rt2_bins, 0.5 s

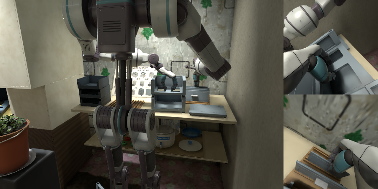R 866 -321 856, -1 0 -100, 100 -4 -1, 0, tips 21 48 153, 30 68 154, 6 68 154. L 552 -124 899, 2 -1 -100, -9 100 -1, 26, tips 21 -35 153, 29 -81 154, 6 -82 155. Base. Camera -859 -310 1253, 93 26 -27, 26 -96 -3

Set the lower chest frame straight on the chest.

0 128 128 128 128 128 128 255 128 128 128 128 128 128 128 128 128 128 128 118 128 128 128 231 128 128 128 128 128 128 128 128 128 128 128 128
